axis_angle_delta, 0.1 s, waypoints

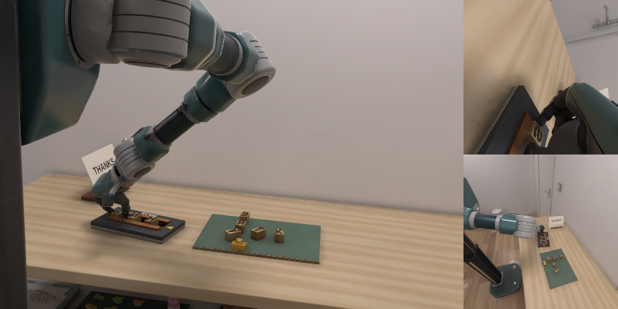R 560 75 883, 54 -11 -84, 22 98 1, 13, tips 15 28 124, 15 67 125, 7 43 67, -10 41 59, -22 41 53. Base. Camera -622 -398 1363, 95 16 -25, 18 -98 5

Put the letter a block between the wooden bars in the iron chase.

position: 0.0 -0.2 1.6; rotation: 0.89 0.46 -0.02 0.6; gripper: 1.3; thumb: 0.1 0.0 0.0; index: 0.0 -0.1 0.0; middle: 0.0 0.1 0.5; ring: 0.0 -0.1 0.5; little: 0.1 -0.1 0.4
base: 0.0 0.0 0.0
